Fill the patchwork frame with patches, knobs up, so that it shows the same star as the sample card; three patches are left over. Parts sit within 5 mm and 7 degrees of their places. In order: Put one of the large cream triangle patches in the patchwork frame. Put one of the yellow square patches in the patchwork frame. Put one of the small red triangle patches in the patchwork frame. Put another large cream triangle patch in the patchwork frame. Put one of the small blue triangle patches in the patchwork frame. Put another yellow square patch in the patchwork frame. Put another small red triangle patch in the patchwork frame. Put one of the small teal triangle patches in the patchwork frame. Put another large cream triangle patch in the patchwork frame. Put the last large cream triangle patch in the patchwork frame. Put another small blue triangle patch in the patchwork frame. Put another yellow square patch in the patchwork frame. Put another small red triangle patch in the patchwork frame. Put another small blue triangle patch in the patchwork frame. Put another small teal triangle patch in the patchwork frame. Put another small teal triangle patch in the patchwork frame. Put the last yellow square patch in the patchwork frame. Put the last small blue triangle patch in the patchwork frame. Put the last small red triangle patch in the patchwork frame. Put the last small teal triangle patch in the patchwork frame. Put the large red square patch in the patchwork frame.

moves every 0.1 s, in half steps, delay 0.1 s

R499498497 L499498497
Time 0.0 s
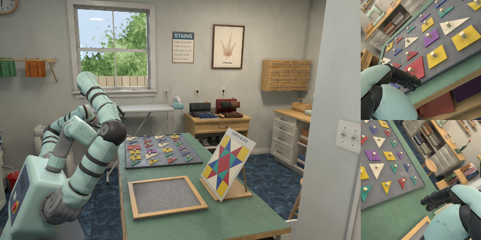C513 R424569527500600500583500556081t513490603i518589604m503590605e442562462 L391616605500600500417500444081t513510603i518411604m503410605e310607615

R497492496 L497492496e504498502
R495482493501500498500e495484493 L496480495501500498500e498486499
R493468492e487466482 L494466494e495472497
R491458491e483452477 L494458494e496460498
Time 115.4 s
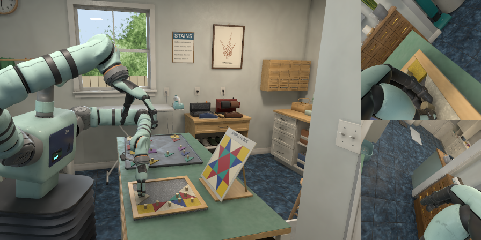C513 R472541414500600500591500459081t513490603i518589604m503590605e392524386 L462633486501600499474501596006t513471605i520451605m505453605e448575581

hold
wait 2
L497498503
L495498505
hold
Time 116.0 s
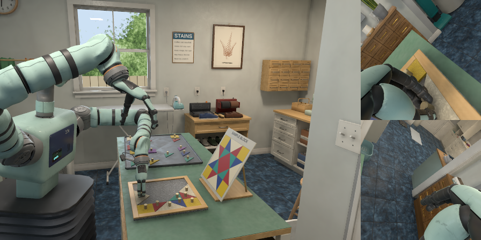C513 R472541414500600500591500459081t513490603i518589604m503590605e392524386 L461633486501600499474501596006t513471605i520451605m505453605e448575581

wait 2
Lt500503500i500497501m501497501
Lt500509500i501491501m501490501
Lt500512500i500487500m500488500
L498496501t500511500m500488500
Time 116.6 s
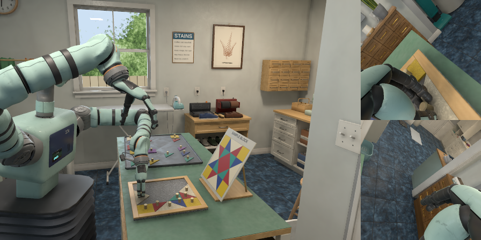C513 R472541414500600500591500459081t513490603i518589604m503590605e392524386 L461633486501600499473501596011t513473605i520449606m505449606e448575581

hold
L499494502
L499490502
L498474501
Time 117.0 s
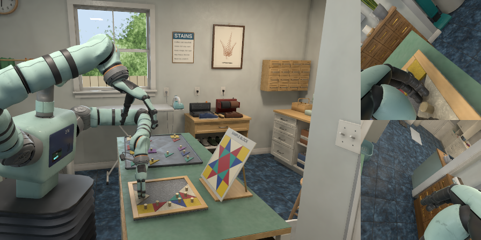C513 R472541414500600500591500458081t513490603i518589604m503590605e392524386 L461632486501600499474501596033t513483605i520438605m505438606e448575581

L497458503
L506458514500494500500
L516466532500486500500
L530466563500474500500
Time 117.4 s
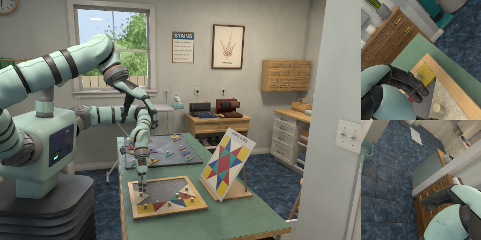C513 R472541414500600500591500459081t513490603i518589604m503590605e392524386 L462626487501600499472501596033t513483605i520438605m505438606e448570583

L545466590500462500500
L551478608500454500500
L549492614502450501500
L548498617502448501500
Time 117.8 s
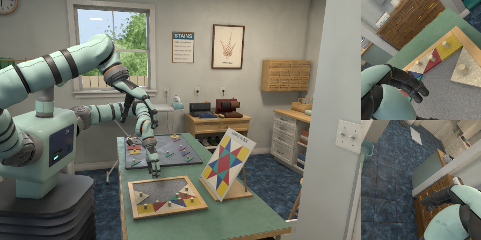C513 R472541414500600500591500459081t513490603i518589604m503590605e392524386 L473620508501600499443502582033t513483605i520438605m505438606e441565597

L545498619500448500500
L539498621500446500500
L534498622502444501500
L530498623502442501500
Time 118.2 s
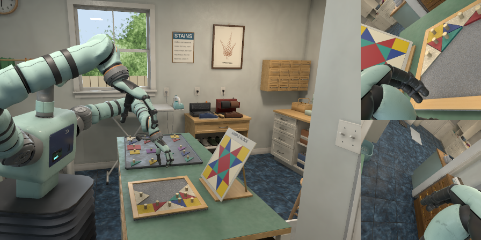C513 R472541414500600500591500459081t513490603i518589604m503590605e392524386 L482620535501600499415501552033t513483605i520438605m505438606e429562611

L523498623502440501500
L517498625502438501500e455482527
L510498627502438499500
L502496627502436499500
